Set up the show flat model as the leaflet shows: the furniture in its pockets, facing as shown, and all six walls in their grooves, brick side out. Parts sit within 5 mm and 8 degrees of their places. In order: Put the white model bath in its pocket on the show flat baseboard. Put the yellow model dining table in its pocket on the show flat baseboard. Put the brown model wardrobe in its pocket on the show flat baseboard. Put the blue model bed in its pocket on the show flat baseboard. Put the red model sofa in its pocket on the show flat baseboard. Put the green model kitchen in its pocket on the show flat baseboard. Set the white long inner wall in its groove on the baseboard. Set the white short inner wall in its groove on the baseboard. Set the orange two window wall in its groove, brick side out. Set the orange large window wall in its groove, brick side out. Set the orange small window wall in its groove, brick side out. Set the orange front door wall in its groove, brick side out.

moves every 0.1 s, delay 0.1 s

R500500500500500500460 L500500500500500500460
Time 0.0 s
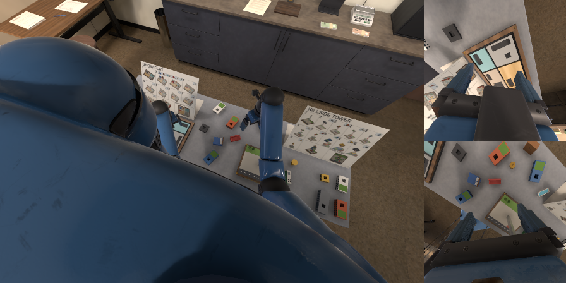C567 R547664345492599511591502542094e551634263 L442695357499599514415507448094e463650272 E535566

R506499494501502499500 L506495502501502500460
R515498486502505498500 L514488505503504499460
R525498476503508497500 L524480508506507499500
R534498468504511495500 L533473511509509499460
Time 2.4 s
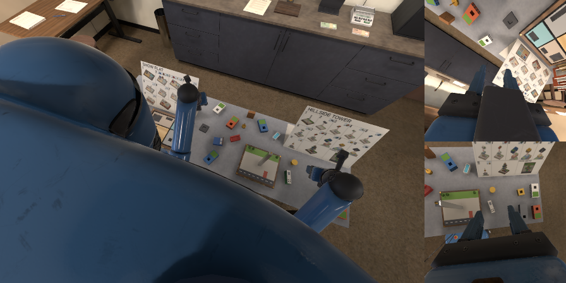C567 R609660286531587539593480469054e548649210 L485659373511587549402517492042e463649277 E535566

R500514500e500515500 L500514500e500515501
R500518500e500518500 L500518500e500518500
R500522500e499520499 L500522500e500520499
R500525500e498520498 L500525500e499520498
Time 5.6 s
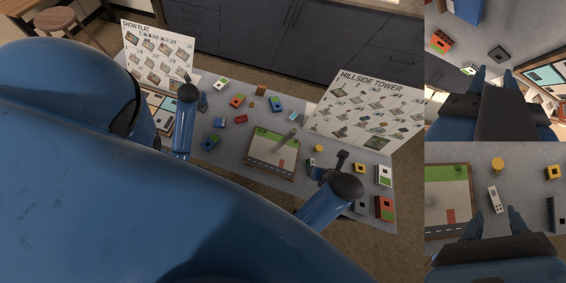C567 R609659286531587539593480469054e548650210 L485659373511586549402517493042e463650278 E535566

E499500
E486496
E458488
E425478
E400471
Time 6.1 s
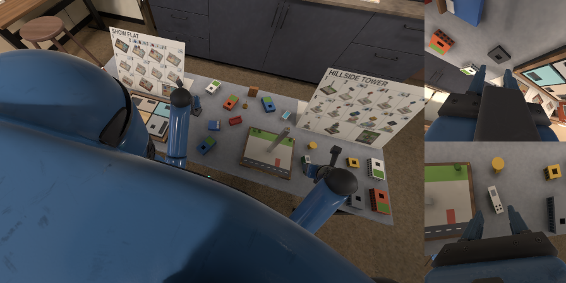C565 R603660296527587542596480478054e550650214 L471659370506586550403517483042e458650273 E529564

E393469
E406473
E437482
hold
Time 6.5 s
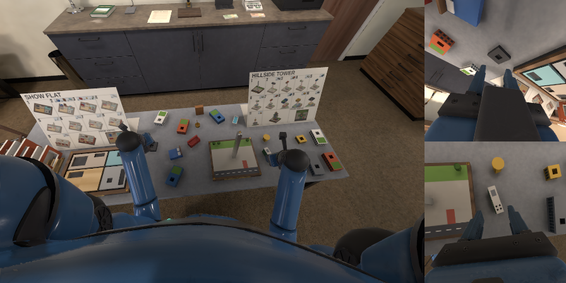C558 R567662332507587550596480520054e553652235 L416662344485586548419517444042e445652250 E504557

hold
hold
hold
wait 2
L511500506499503500500
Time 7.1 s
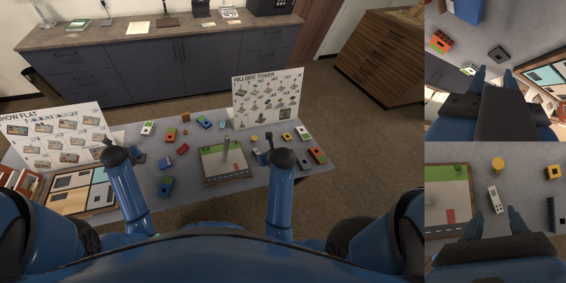C557 R560662336504587550594480527054e553653239 L408662337481586547424517438042e444653246 E500556

L523499513499505501500
L533499521499508501500
L541499526498510501500
L546498528498511502500
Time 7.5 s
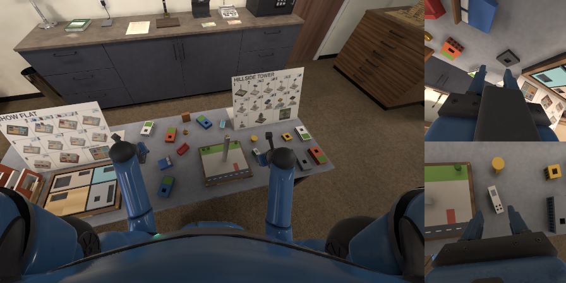C557 R560662337504587550594480527054e553653239 L417662342484587547419515444042e444653249 E500556

L547498529499511502500
L547498529499511501500
L547498528499511501500
L546498528500511501500
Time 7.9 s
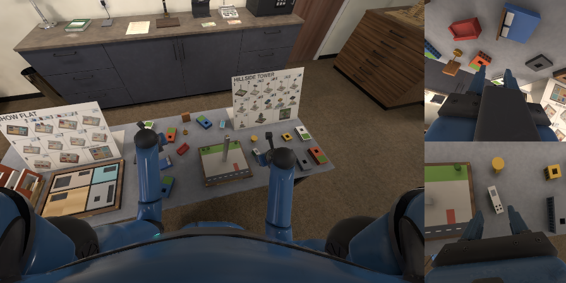C557 R560662337504587550594480527054e553653239 L440661356490588547409511459042e446651262 E500556

L546499529500512501500
L547499529500512502500
L547498529500511502500
L547497529500511501500
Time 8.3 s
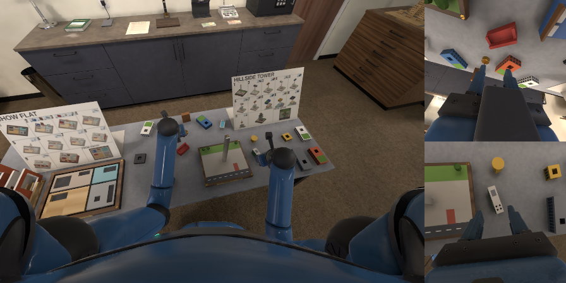C557 R560662337504587550594480527054e553653239 L458661368494588548404508473042e450648271 E500556

L546497529500512501500
L546498529501512501500
L546498529501511502500
L546498529501511502500
